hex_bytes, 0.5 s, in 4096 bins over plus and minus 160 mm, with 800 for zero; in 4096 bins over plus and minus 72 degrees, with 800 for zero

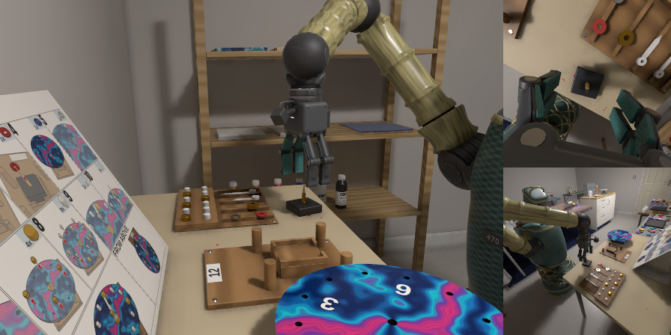R 103 204 731, 0 100 0, -41 0 91, 86. Camera 284, -1 25 97, 100 2 0

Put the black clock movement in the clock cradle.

8008078B9800800800527
